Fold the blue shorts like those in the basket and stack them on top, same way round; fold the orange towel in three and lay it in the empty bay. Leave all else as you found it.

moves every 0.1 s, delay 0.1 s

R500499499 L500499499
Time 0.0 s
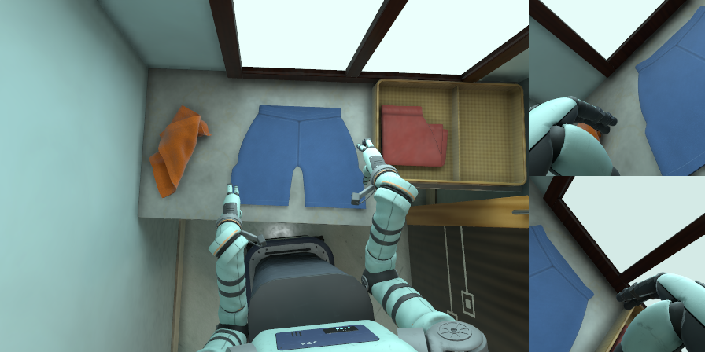C583 R570754288500600500490500600080t513490603i518589604m503590605e580759212 L485769261500600500510500400080t513510603i518411604m503410605e484764176

B504503498
B515511493
B525518489
R495500505 B529521487
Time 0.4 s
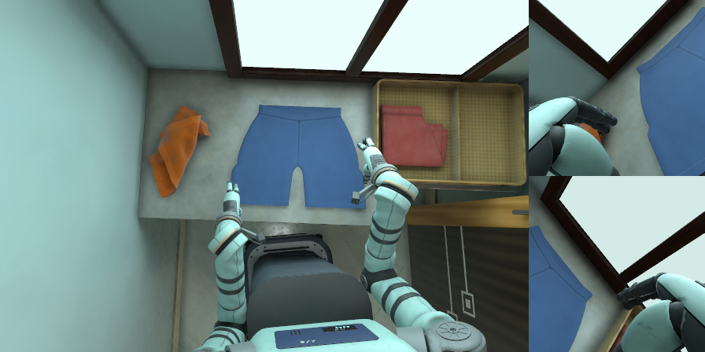C583 R567754293500600500493500600080t513490603i518589604m503590605e576759216 L481769268500600500507500400080t513510603i518411604m503410605e479764182

B525518489
B514510494
hold
hold
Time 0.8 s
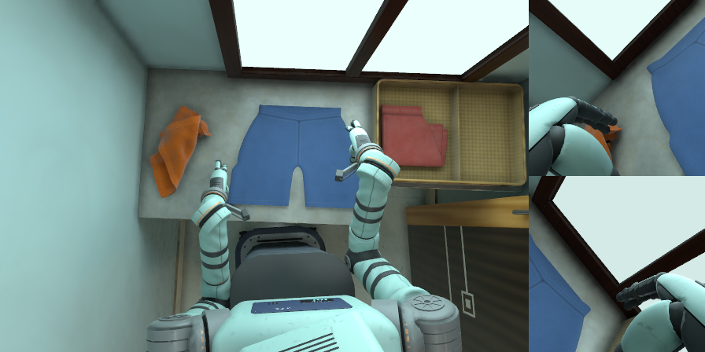C583 R563755300501600499494501600080t513490603i518589604m503590605e571759222 L476770276500600499506499400080t513510603i518411604m503410605e474764190

hold
hold
hold
hold
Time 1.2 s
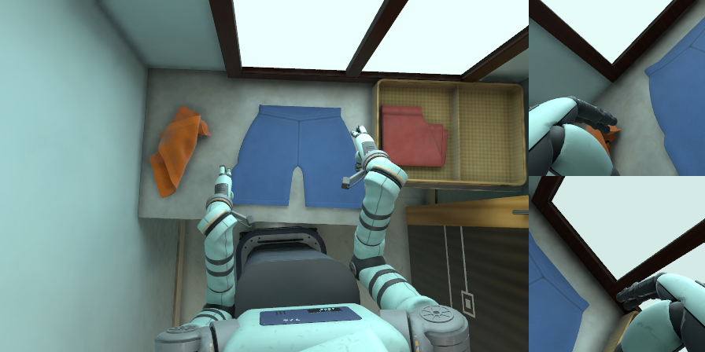C583 R564754298500600500494500600080t513490603i518589604m503590605e572759222 L478769274500600500506500400080t513510603i518411604m503410605e474764190

hold
hold
hold
R496498501500497500500t500501501i500499501m500498500 L501497498500504500500t500499500i500501500m500502500e493501502
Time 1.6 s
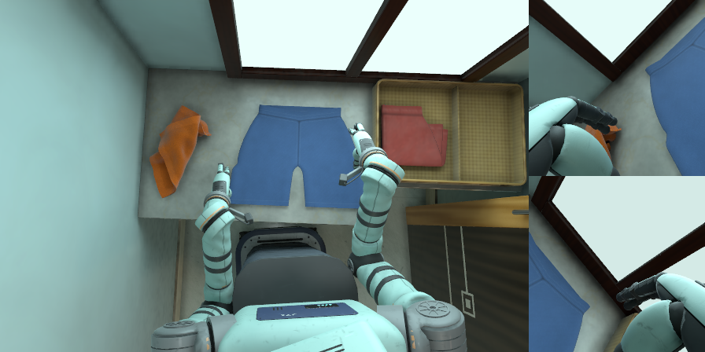C583 R564754298500600500494500600080t513490603i518589604m503590605e571759222 L478769274500600500505500400080t513510603i518411604m503411605e474764190

R489499507500494500500t500507501i500493501m500493500e509499508 L500497500500508500500t500493501i500507501m500507500e485501504
R482500512500490500500t500511501i500488501m500488500e517498513 L500496500500512500500t500488501i500512501m500512500e478501506
R478499513500487500500t500514501i500490500m500488500e520496517 L501494499500516500500t500485501i500514501m500512500e471501507
R477499513500486500500t500512500i500494499m500488500e523493520 L501493498500518500500t500488500i500512500m500512500e467499509
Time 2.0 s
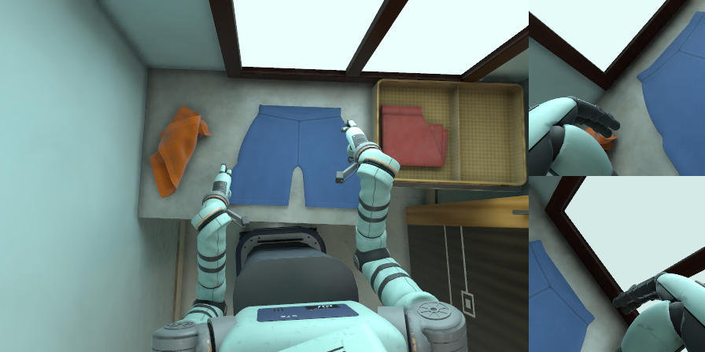C583 R557755303501600499480501598064t513501605i518576606m503578605e577758227 L478768274499600500488500401063t513499605i518423606m504422605e465765192

R476498514501486501500t500504500i500493499m500495500e526491522 L501493497500518499500t500496500i500502500m500501500e465497509
R476498514501486501500t500505500i500497500m500495500e524489523 L501493497500517499500t501484499i500509500m500506500e465496510
R477499514500486501500t500503500i500496500e520487523 L501494498500517500500t500497500i500502500m500504500e472495510
R477499514500486501500t500505500i500499500m500499500e517485523 L501494498500518500500t500489499i500507499m500505499
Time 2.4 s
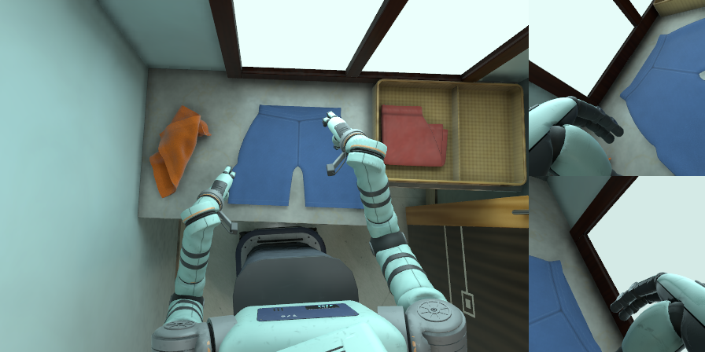C583 R545755310501600500458501591049t513508605i518571606m503571605e587753237 L479765273499600500459500409043t513487605i518432606m504430605e451763196

R477498514501486501500t501513499i500493500m500496500e514483523 L501494498500518499500t499505500i500498500m500501500
R477499514501486501500t500502500i500499500m500499500e511482523 L502494498500517499500i500498500
R476499513500486501500t500497500e507481523 L502493498500517500500
R476499513500486501500 L501493498500517500500
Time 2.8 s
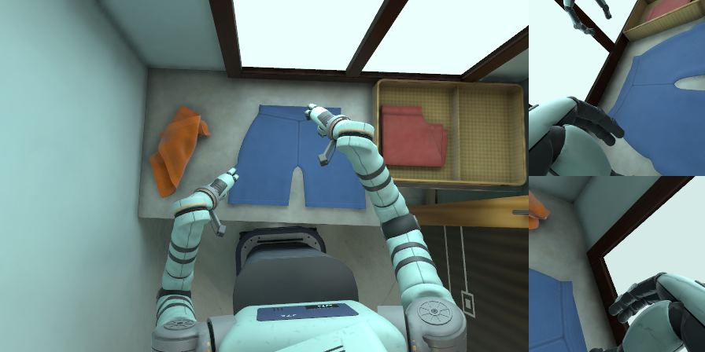C583 R536755316501600500442501582043t513513605i518568606m504569605e591745247 L479763273500600500439500421047t512490605i518431606m504430605e444761200

R476498514501485501500 L501494498500518500500
R476498514501485501500 L501494498500518500500
R477498514500486500500 L501494498500517500500e489493513
R476499514500486500500e488480518 L502494498500517500500e491493513
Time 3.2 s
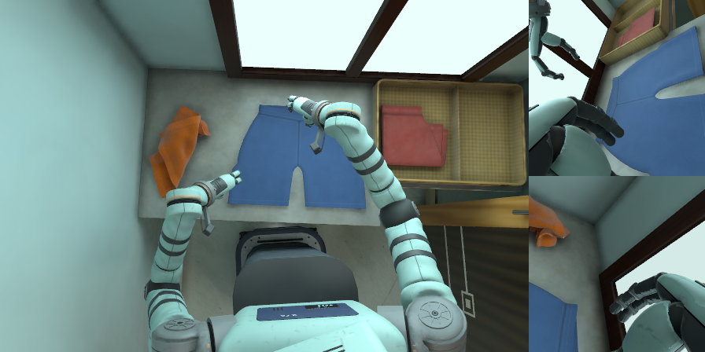C583 R526755322501600500426501567047t513510605i518569606m503570605e586738255 L480761272499600500420500440048t512491604i518431605m504430605e437758205

R476499513501486501500e491476519 L502494498500518499500e490492513
R477498514501486501500e492472520 L502493498500518500500e490491514
R477498514500486501500e488469520 L502493498500517500500e491491515
R477499514500486500500e481469518 L502493498500517500500e491491515
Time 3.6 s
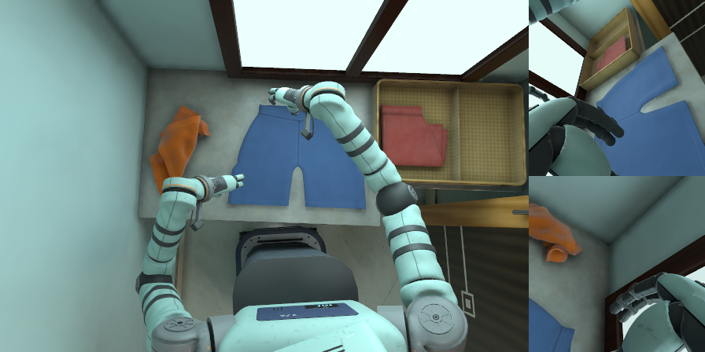C583 R515756329500600500413500549047t513510605i518569606m503570605e581726264 L480759272500600501407500464048t512491604i518431605m504430605e433754211

R478499514501487500500e473471514 L501494498500517500500e492491514
R483498511501490501500 L501495498500514500500
R487497506501493501500 L501496498499510500500
R494498502501496500500
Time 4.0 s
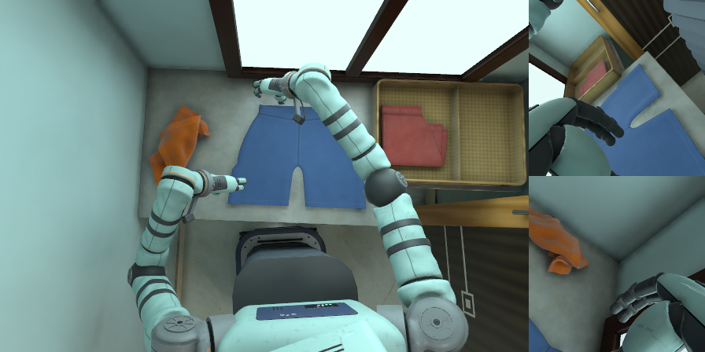C583 R506756334500600500406500534047t513510605i518569606m503570605e571716268 L480757272500600500401500485048t512491604i518431605m504430605e430751216

L502498499500501500500
R501498498 L502498499
hold
hold
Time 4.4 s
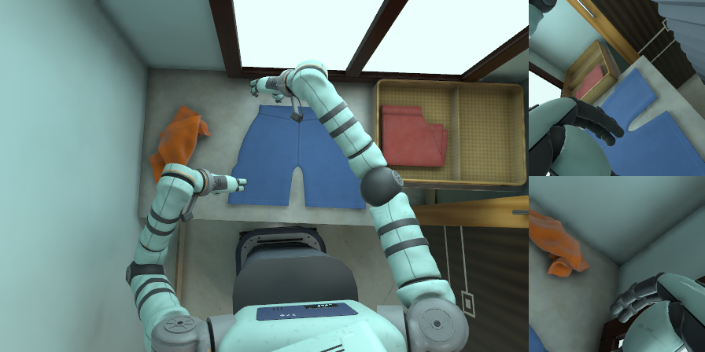C583 R506756334500600501406500534047t513510605i518569606m503570605e570715268 L481757272500600500401500486048t512491604i518431605m504430605e429751216

hold
R502498498 L501498498
R502497497
hold
L501498499
R501498499
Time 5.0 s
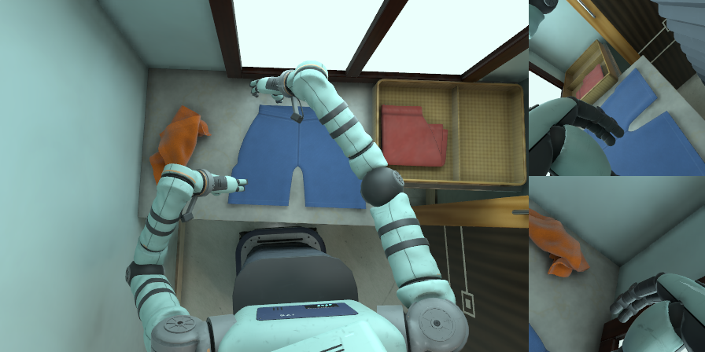C583 R507755334500600501406500534047t513510605i518569606m503570605e570716268 L481757271500600500401500486048t512491604i518431605m504430605e429751216

hold
R501500499 L501500499e495498502
R501506499e498508501 L501505499e479493504
R501513498499500501500e499517501 L501513499e469491506
R501519499e500525502 L500519500e469494507
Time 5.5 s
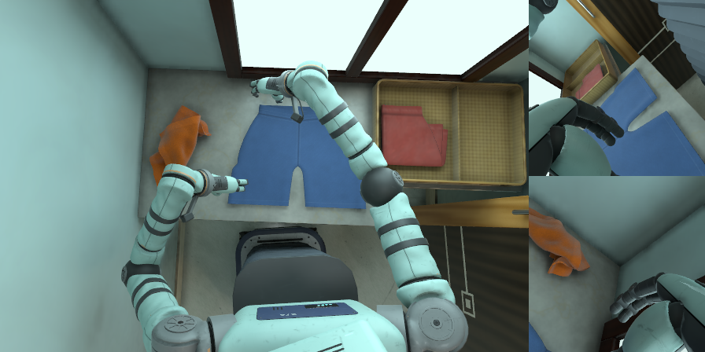C583 R507759334500600500406500534047t513510605i518569606m503570605e570720268 L481760271499600500401499486048t512491604i518431605m504430605e422748217

R501524500e500528503 L500523500e472498507
R501525499e501529503 L501524499e478501506
R498498499e498497500 L499498500
hold
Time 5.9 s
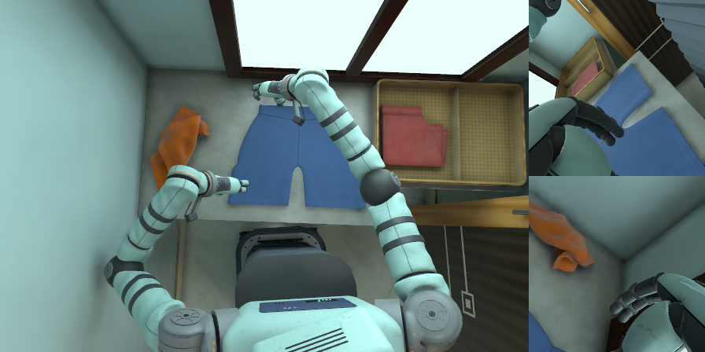C583 R508762334499600501406499534047t513510605i518569606m503570605e571725269 L482764272499600500401499486048t512491604i518431605m504430605e417748218

hold
R501498499
L500499499
hold
Le513512499
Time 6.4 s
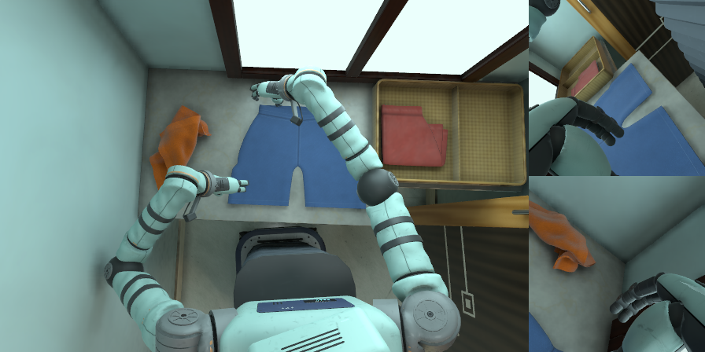C583 R507764334499600500406500534047t513510605i518569606m503570605e570725269 L481765271500600500401500486048t512491604i518431605m504430605e417748218

Le529525497
Le538529497
Le540525498
L502499499e541521499
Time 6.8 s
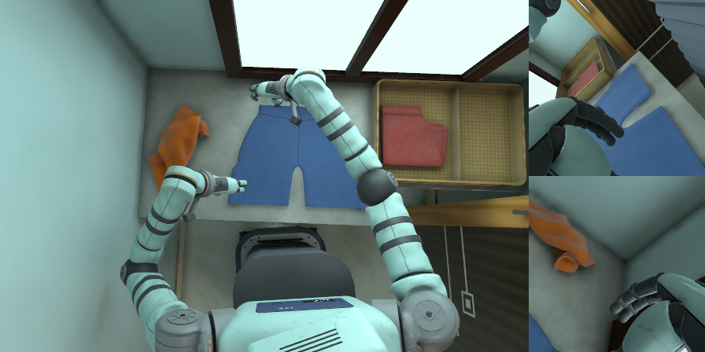C583 R506764334500600500406500534047t513510605i518569606m503570605e570725269 L481765271500600500401500486048t512491604i518431605m504430605e431759216

L501499499500500501500e540517500
Le535512501
hold
hold
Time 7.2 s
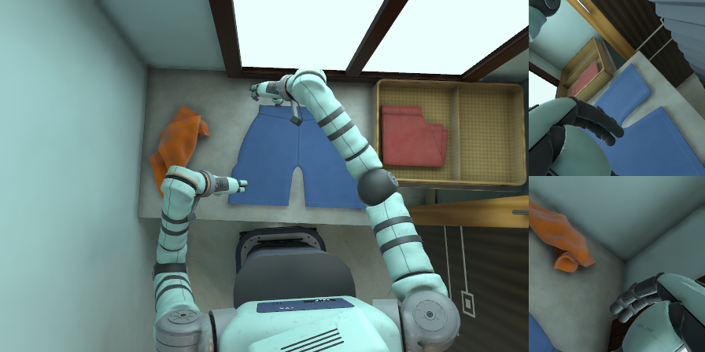C583 R507764334500600500406500534047t513510605i518569606m503570605e570725269 L481765271500600500401500486048t512491604i518431605m504430605e444765215

hold
R500504499500501500500 L501503499500498500500
R500509499500502500500 L501509500500496500500
R500515498500503500500 L501516500500495500500e513507488
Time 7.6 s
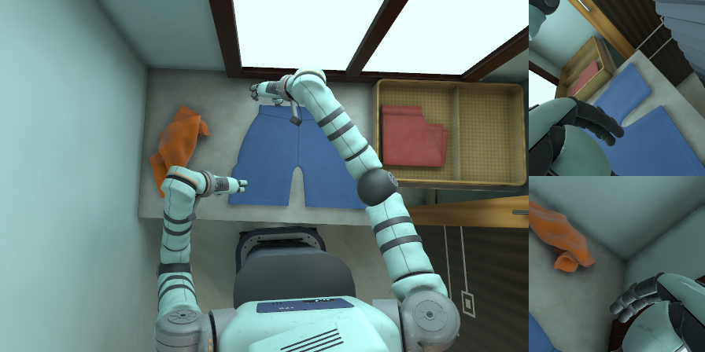C583 R506766334500600499406500535047t513510605i518569606m503570605e570726268 L481766271500600500401500484048t512491604i518431605m504430605e447766214

R500520499500504500500 L501520500500493500500e514508484
R500522499500505500500 L500522500500492500500e515508483
R499521499501505500500 L500522500501492501500e514507483
R499522499501504500500 L500522500501492501500e512505484
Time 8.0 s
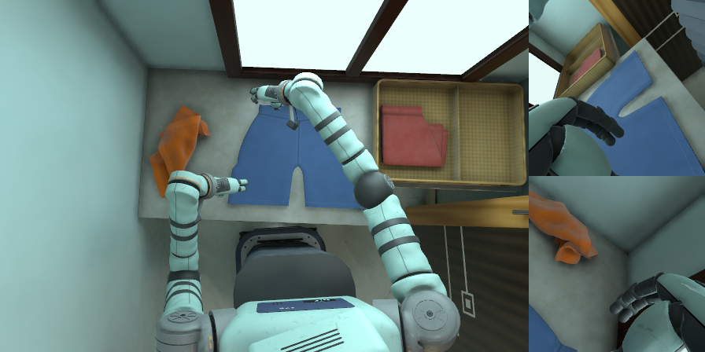C583 R506776334500600500409500542047t513510605i518569606m503570605e568729266 L481777272500600500404500472048t512491604i518431605m504430605e453769206

R499521499500504500500 L500521500500492500500e508504485
R499517499500504500500 L500517500500494500500e505502488
R500511499 L500512500501496500500e503501492
R501505499500501500500 L500506499e501501496
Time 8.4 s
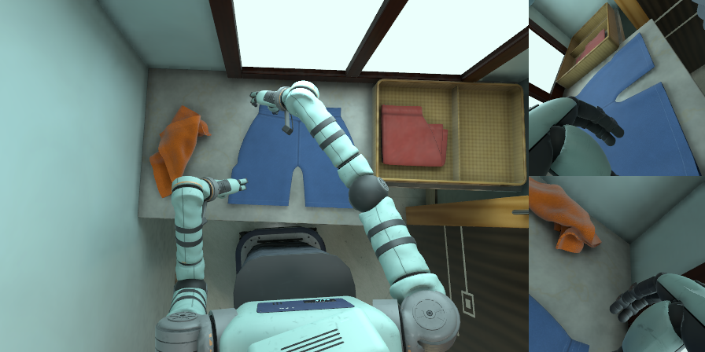C583 R505784335500600499411500546047t513510605i518569606m503570605e565730265 L481785272500600499407500464048t512491604i518431605m504430605e455770200

L501501499
hold
hold
hold
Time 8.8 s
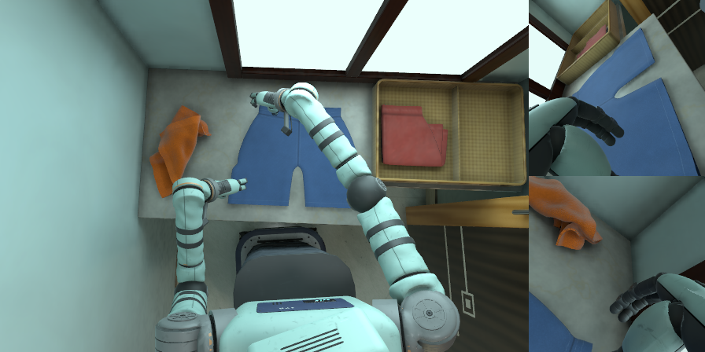C583 R505785335500600499411500546047t513510605i518569606m503570605e565730265 L481786272500600500407500463048t512491604i518431605m504430605e455771200

hold
R501501498 L501501499e480499501
R500509498e498514499 L501508500e446497504
R500518499e499526499 L500517500e427494510
R500523500e500532501 L499523499499499500500e429491514
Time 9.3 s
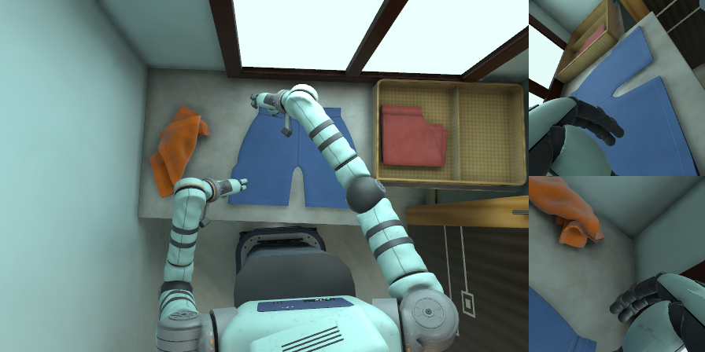C583 R505790334500600499411500546047t513510605i518569606m503570605e565736265 L481790273499600500407499463048t512491604i518431605m504430605e436769202

R501523500e501533501 L499523499e439488517
R501519499e503532501 L500519499500500499500e449485520
R501511499e505531502 L501512498e456483523
R502501499e503519501 Le466477521
